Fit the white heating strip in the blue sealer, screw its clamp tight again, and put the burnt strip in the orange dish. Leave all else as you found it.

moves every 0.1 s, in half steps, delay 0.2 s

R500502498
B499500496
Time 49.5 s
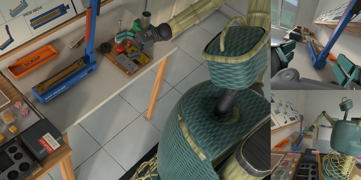C553 R509751498412506453453491588112e650669533

B498500485
R500502500 B496500471
R502502502 B493500457
R504502500 B491500445
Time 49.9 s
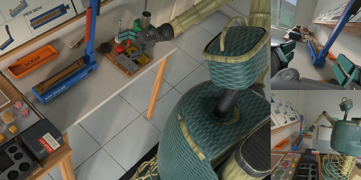C553 R515751501410506457457491590112e657669530

R504500498 B490501436
B489501429
R500502500 B488501425
B488501427
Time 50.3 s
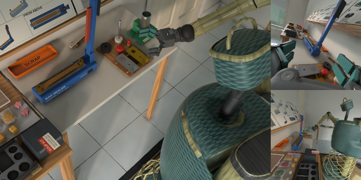C553 R542751511404506474474491596112e687669513

B488501429
B489501434
B491501444
B493500455
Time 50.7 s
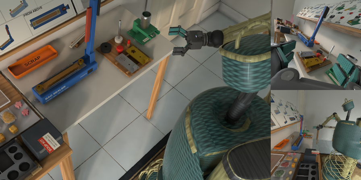C553 R575751515400506495494491599112e717669487

B495500469
R496502500 B497500482
R496502500 B496500494
R494504501 B489500499
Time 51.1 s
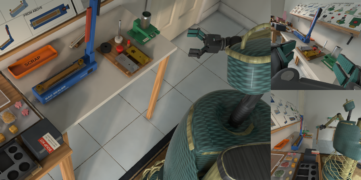C553 R590751514400506505504491599112e728669474

R496502498 B477500501
B465500501
B455500501
B447500500
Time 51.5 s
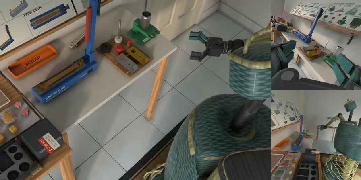C553 R591751506400506505505491599112e730669463

B440500500
B436500500
B434500500
B435500500
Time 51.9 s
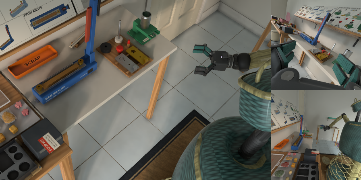C553 R594751481400506505505491599112e733670438

B439500500
B444500500
B453500500
B463500499
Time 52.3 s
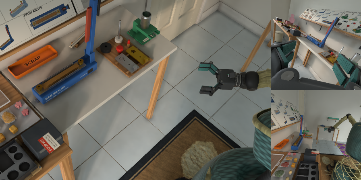C553 R596751457400506505505491599112e735670418

B474500499
B486500500
B496500503
B500500510
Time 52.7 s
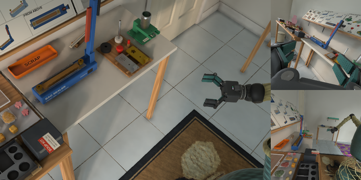C553 R598751443400506506505491599112e737670402

B500500520
B500500531
R496502498 B501500540
B501500550
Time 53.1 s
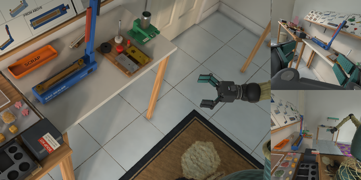C553 R590751442400506500499491600112e731670407

B500500557
R496500498 B500500565
B500500571
B500500576
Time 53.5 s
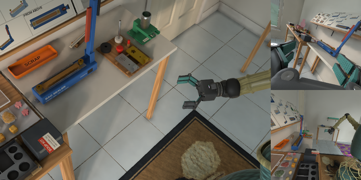C553 R565751437402506483483491598112e710670426

B500500578
B500500581
B500500582
B500500581
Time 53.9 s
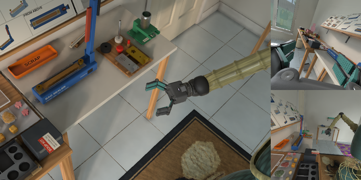C553 R532751422408506461461491591112e676669446

B500500579
B500500576
B500500570
B500500565
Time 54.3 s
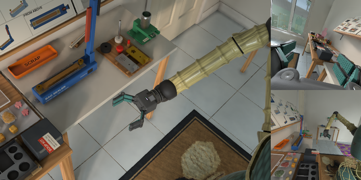C553 R507751404418506443442491581112e647669455

B500500557
B500500549
R502502500 B500500540
R502502502 B500500531
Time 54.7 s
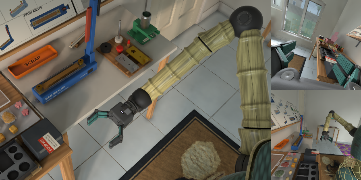C553 R487751381431506428427491568112e609669459

B500500521
B500500510
R502502502
hold
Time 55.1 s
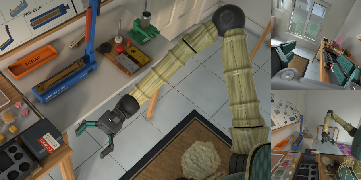C553 R481751372436506423423491563112e598670459

hold
R500502498
hold
hold
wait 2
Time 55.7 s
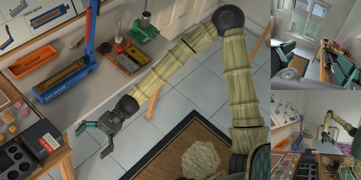C553 R481751373436506423423491563112e598670459

R498504500502500498500
R496506500501502494500e506496499
R494510501503504492500e508500501
R492512503505504489500e510500501
R488514503507506485500e510498501
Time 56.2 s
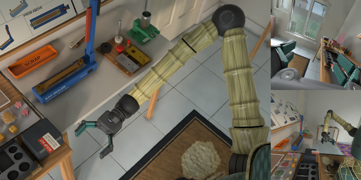C553 R481752373436509424423493564112e598669459

R486516505506508481500e512498501
R485518510508510479500e514498501
R483520516510514479500e514498501
R484520520510516477500e516496502
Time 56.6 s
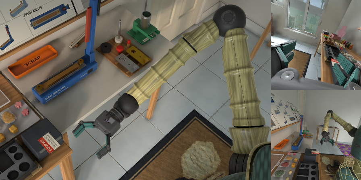C553 R478755374434522428426499568112e600671460

R484518522510518475500e516498502
R483518528510522475500e516498502
R481514534510526475500e516496500
R484512540511530473500e518496500
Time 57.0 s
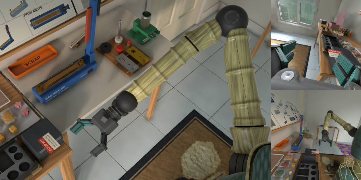C553 R475759378431536438435506576112e602671461

R486508546512532475500e520498502
R487504552510536477500e518498502
R490500557510538479500e518496500
R492494561510540481500e518496500
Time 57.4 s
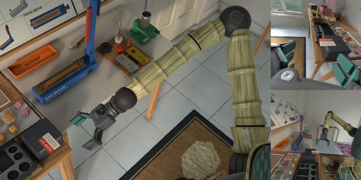C553 R471761389427555460458511590112e606673462

R496488565510542483500e518498500
R501482566509544485500e518498502
R503478568509544489500e518500502
R507474568507546491500e516500500
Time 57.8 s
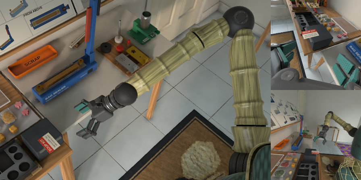C553 R470759402427566483485509598112e609674463

R511472565507546493500e514500501
R514466563508544495500e514500501
R518466559506540497500e514500501
R520466556506538499500e514498501
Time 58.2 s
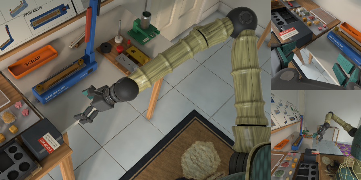C553 R473752418430571513522504597112e614675464

R519466550506536501500e510498499
R519470544506534501500e506500499
R518472538504530504500e508500499
R517474532504526504500e508498499
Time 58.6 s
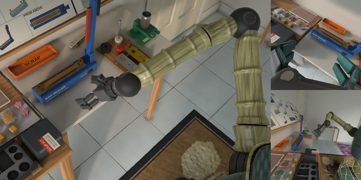C553 R477744429437570534548501588112e616676465

R517478526504522502500e506498499
R514484519502516502500e504498500
R509490513502512502500e504498500
R505494508
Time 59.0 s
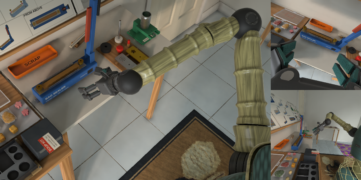C553 R481739435442568545561500579112e618677465

hold
hold
hold
hold
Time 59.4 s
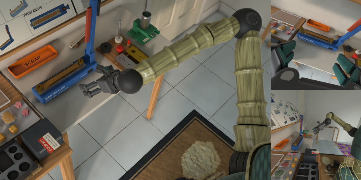C553 R482738436443567547563500577112e618677465

hold
hold
R500504498
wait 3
R493506511506506503460
R486514525511514507460
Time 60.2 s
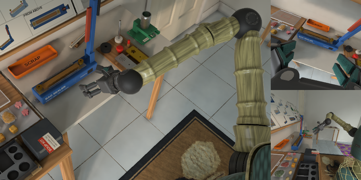C553 R482738436443567547563500577112e618677465

R480522540515518511460
R479524548519522512460
R479524550521524514472
R477524551523524514500
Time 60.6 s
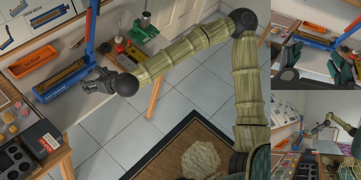C553 R479741441444561556570498572072e613677465

R477526551523524514500
R479526552521524514500
R479526552521524514500
R477526551523524514500
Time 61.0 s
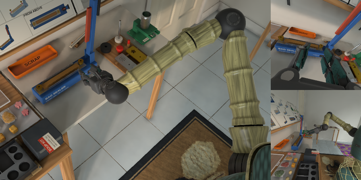C553 R474746453450545574582495558044e601678464

R477526551523524514500
R477524551521524514500
R479524550521524514500
R481524548521522512500
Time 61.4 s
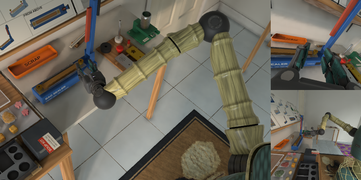C553 R470751464461528588591496542044e587681462

R484522538517518510500
R489514527513512507500
R495508515508508503500
hold
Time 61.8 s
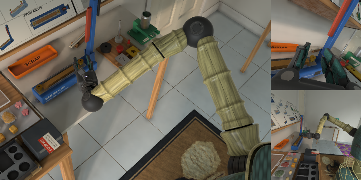C553 R465756474474512596596499526044e574687460

hold
R500500500
hold
hold
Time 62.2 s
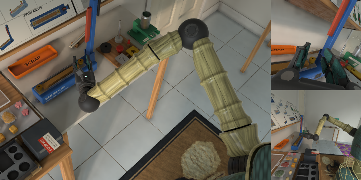C553 R465757476477508597597500523044e571688459

hold
R500500500
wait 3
R497512512500500500490
R495524527
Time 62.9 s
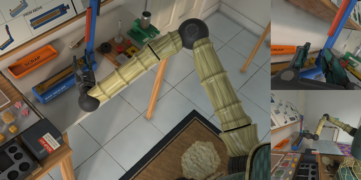C553 R465756476477508597597500523044e571688459

R493530535
R491528533
R493522529
R494514525
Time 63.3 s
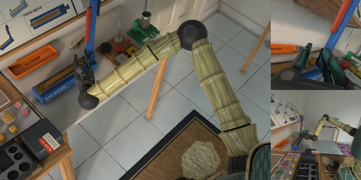C553 R463762483477508597597500523034e571692460

R495508515
R498504504
hold
R502500498500500500466
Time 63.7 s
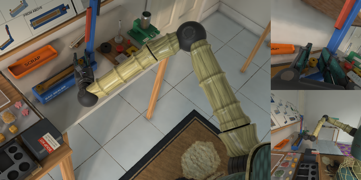C553 R462764487477508597597500523034e571693461

hold
hold
hold
R502502500500498500500
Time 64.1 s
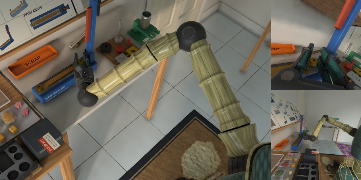C553 R462763487477508597597500523024e571693461

R502502500500486500500
R502502500500474500500
R504502502500468500500
R504502500500468498500
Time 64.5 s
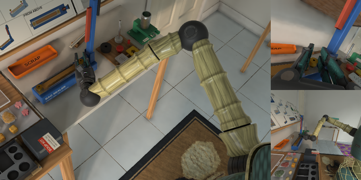C553 R462763487467508594594501533023e576693463

R506502499500466498500
R504502500500466498500
R506502499500468498500
R504502500500466496500
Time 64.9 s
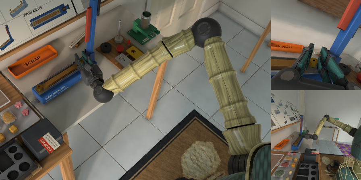C553 R463763487445508583583501556023e589692467

R504502500500466496500
R506504499500470498510
R506504497500482498505
hold
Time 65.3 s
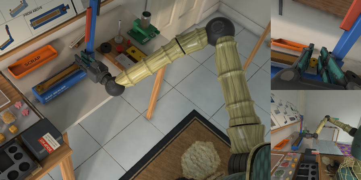C553 R463763487428508569569501572023e600693470

hold
hold
R500500498500508500500
R502500496500518500500
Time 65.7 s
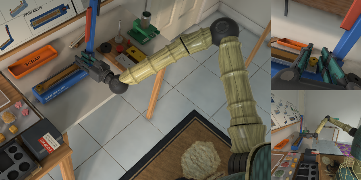C553 R463764487424509565565500576028e605694471

R499500492500528500500
R501502492502532500500e438484482
R501502494502528500500e444484482
R501500494500522500500
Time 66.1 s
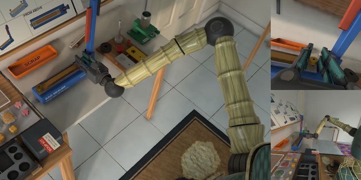C553 R464763486435509575575500566028e599693470

hold
R500502498500506500500
hold
hold
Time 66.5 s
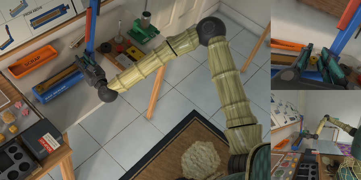C553 R464763485445508583583500555028e590691467

R494500497
R484500498
R464502526
R453502555500498500500
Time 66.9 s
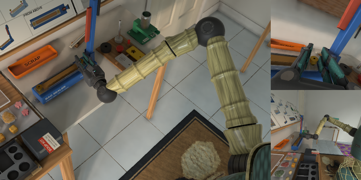C553 R463763485446508583584500555029e589691467

R473502551
R506500523
R536498478
R547498443
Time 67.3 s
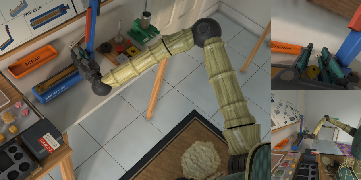C553 R458764494445509583584500555028e586693466

R527502447
R493502475
R464502520
R451502553e477498492
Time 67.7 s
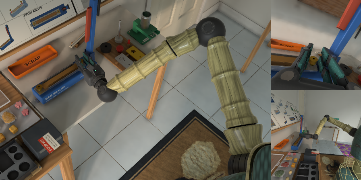C553 R463764486445508583584500555029e589692467

R473502551
R506500523
R538500476
R545500443
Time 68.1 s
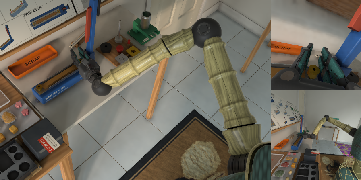C553 R459764494445509583584500555028e588692467

R527500447
R493500475
R462504520
R453504553
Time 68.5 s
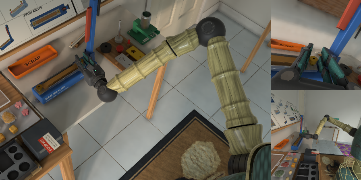C553 R463763486445508583584500555029e589692467

R475500551
R506500523
R536500476
R544500441e524484502
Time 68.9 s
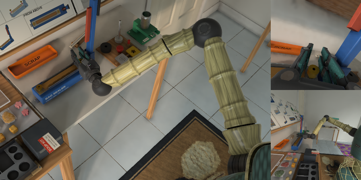C553 R459764494445509583584500555029e588693467

R527502447e504484496
R493500475
R462504520
R453502553
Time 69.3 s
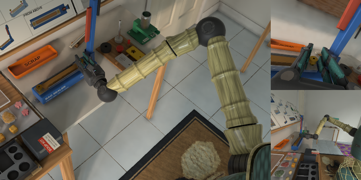C553 R463763485445508583583500555028e590691467

R475500551
R508500523
R536500476
R545500443
